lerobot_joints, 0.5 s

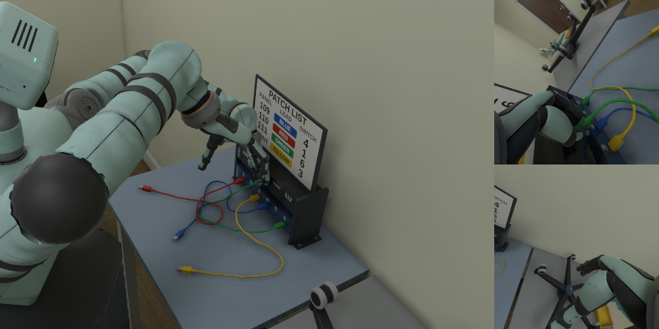R joints 139 48 -88 103 -109 98 -126, 404 -2 1309, 0 0 -100, 100 0 0, 81, tips 13 -10 103, 18 89 104, 3 90 105. L joints 42 85 -61 84 -64 43 95, 477 449 919, 15 10 -98, -58 82 0, 9, tips 13 -27 104, 21 -48 106, 6 -49 105. Torso joints 306. Base. Camera 420 -664 1824, 1 80 -61, 100 4 8
{"right_j1.pos": 138.6, "right_j2.pos": 48.3, "right_j3.pos": -87.6, "right_j4.pos": 103.3, "right_j5.pos": -109.1, "right_j6.pos": 98.3, "right_j7.pos": -126.1, "right_grip.pos": 100, "right_thumb_x.pos": 12.6, "right_thumb_y.pos": -10.3, "right_thumb_z.pos": 103.3, "right_index_x.pos": 17.8, "right_index_y.pos": 89.0, "right_index_z.pos": 104.3, "right_middle_x.pos": 3.4, "right_middle_y.pos": 89.6, "right_middle_z.pos": 105.3, "left_j1.pos": 41.9, "left_j2.pos": 85.4, "left_j3.pos": -61.1, "left_j4.pos": 83.9, "left_j5.pos": -63.7, "left_j6.pos": 43.1, "left_j7.pos": 95.4, "left_grip.pos": 11, "left_thumb_x.pos": 13.1, "left_thumb_y.pos": -27.1, "left_thumb_z.pos": 104.2, "left_index_x.pos": 21.2, "left_index_y.pos": -47.6, "left_index_z.pos": 105.5, "left_middle_x.pos": 6.4, "left_middle_y.pos": -48.8, "left_middle_z.pos": 105.5, "t1.pos": 305.7, "forward.pos": 0.0, "left.pos": 0.0, "turn_left.pos": 0.0}

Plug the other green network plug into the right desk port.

{"right_j1.pos": 138.5, "right_j2.pos": 47.7, "right_j3.pos": -87.8, "right_j4.pos": 102.7, "right_j5.pos": -109.2, "right_j6.pos": 98.2, "right_j7.pos": -126.3, "right_grip.pos": 100, "right_thumb_x.pos": 12.6, "right_thumb_y.pos": -10.3, "right_thumb_z.pos": 103.3, "right_index_x.pos": 17.8, "right_index_y.pos": 89.0, "right_index_z.pos": 104.3, "right_middle_x.pos": 3.4, "right_middle_y.pos": 89.6, "right_middle_z.pos": 105.3, "left_j1.pos": 42.4, "left_j2.pos": 83.9, "left_j3.pos": -60.8, "left_j4.pos": 80.1, "left_j5.pos": -63.3, "left_j6.pos": 45.2, "left_j7.pos": 92.6, "left_grip.pos": 0, "left_thumb_x.pos": 17.9, "left_thumb_y.pos": -63.3, "left_thumb_z.pos": 84.3, "left_index_x.pos": 15.7, "left_index_y.pos": -27.5, "left_index_z.pos": 95.1, "left_middle_x.pos": 3.9, "left_middle_y.pos": -31.7, "left_middle_z.pos": 96.3, "t1.pos": 305.6, "forward.pos": 0.0, "left.pos": 0.0, "turn_left.pos": 0.0}
